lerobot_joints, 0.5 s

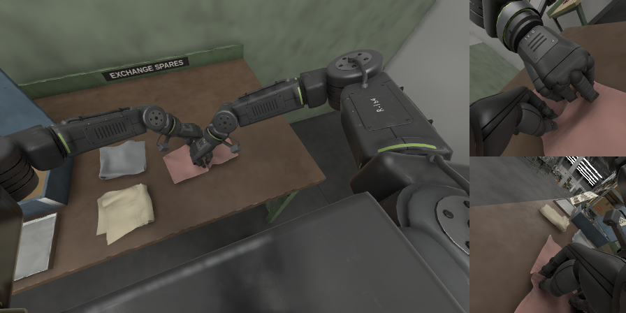R joints 86 34 -114 102 105 -32 -39, 434 -26 13, 0 1 -100, -5 100 1, 0, tips 10 29 105, 20 40 105, 6 43 106, -9 35 47, -18 35 43. L joints 82 22 -108 80 113 -37 -44, 514 -20 14, 0 0 -100, -5 100 0, 0, tips 13 -32 105, 21 -41 105, 6 -42 105, -8 -36 47, -18 -35 43. Torso joints 690. Base. Head -20 58. Camera 117 -24 545, 50 -18 -85, -34 -94 0
{"right_j1.pos": 85.8, "right_j2.pos": 34.3, "right_j3.pos": -114.3, "right_j4.pos": 102.3, "right_j5.pos": 105.0, "right_j6.pos": -31.9, "right_j7.pos": -39.3, "right_grip.pos": 0, "right_thumb_x.pos": 10.4, "right_thumb_y.pos": 29.4, "right_thumb_z.pos": 104.6, "right_index_x.pos": 20.2, "right_index_y.pos": 40.4, "right_index_z.pos": 105.0, "right_middle_x.pos": 5.7, "right_middle_y.pos": 42.8, "right_middle_z.pos": 105.5, "right_ring_x.pos": -8.6, "right_ring_y.pos": 35.4, "right_ring_z.pos": 47.1, "right_little_x.pos": -18.1, "right_little_y.pos": 34.7, "right_little_z.pos": 42.8, "left_j1.pos": 82.3, "left_j2.pos": 21.7, "left_j3.pos": -108.1, "left_j4.pos": 80.1, "left_j5.pos": 112.9, "left_j6.pos": -37.3, "left_j7.pos": -43.7, "left_grip.pos": 0, "left_thumb_x.pos": 12.5, "left_thumb_y.pos": -31.5, "left_thumb_z.pos": 105.3, "left_index_x.pos": 21.1, "left_index_y.pos": -40.8, "left_index_z.pos": 105.2, "left_middle_x.pos": 5.5, "left_middle_y.pos": -41.9, "left_middle_z.pos": 105.5, "left_ring_x.pos": -8.1, "left_ring_y.pos": -35.8, "left_ring_z.pos": 47.1, "left_little_x.pos": -18.2, "left_little_y.pos": -34.8, "left_little_z.pos": 42.8, "t1.pos": 689.8, "forward.pos": 0.0, "left.pos": 0.0, "turn_left.pos": 0.0, "pan.pos": -19.9, "tilt.pos": 58.0}

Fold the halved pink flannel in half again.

{"right_j1.pos": 88.7, "right_j2.pos": 35.4, "right_j3.pos": -113.4, "right_j4.pos": 104.9, "right_j5.pos": 105.2, "right_j6.pos": -33.9, "right_j7.pos": -36.7, "right_grip.pos": 0, "right_thumb_x.pos": 18.1, "right_thumb_y.pos": 66.3, "right_thumb_z.pos": 83.6, "right_index_x.pos": 13.3, "right_index_y.pos": 22.5, "right_index_z.pos": 95.2, "right_middle_x.pos": 2.9, "right_middle_y.pos": 24.5, "right_middle_z.pos": 94.1, "right_ring_x.pos": -8.5, "right_ring_y.pos": 36.1, "right_ring_z.pos": 46.4, "right_little_x.pos": -17.6, "right_little_y.pos": 34.0, "right_little_z.pos": 43.4, "left_j1.pos": 84.9, "left_j2.pos": 22.9, "left_j3.pos": -107.5, "left_j4.pos": 82.8, "left_j5.pos": 112.6, "left_j6.pos": -38.8, "left_j7.pos": -41.3, "left_grip.pos": 0, "left_thumb_x.pos": 17.9, "left_thumb_y.pos": -69.9, "left_thumb_z.pos": 82.9, "left_index_x.pos": 12.8, "left_index_y.pos": -22.1, "left_index_z.pos": 95.6, "left_middle_x.pos": 2.9, "left_middle_y.pos": -23.9, "left_middle_z.pos": 94.0, "left_ring_x.pos": -8.2, "left_ring_y.pos": -36.0, "left_ring_z.pos": 46.7, "left_little_x.pos": -18.0, "left_little_y.pos": -34.9, "left_little_z.pos": 42.7, "t1.pos": 689.6, "forward.pos": 0.0, "left.pos": 0.3, "turn_left.pos": 0.0, "pan.pos": -19.8, "tilt.pos": 58.0}
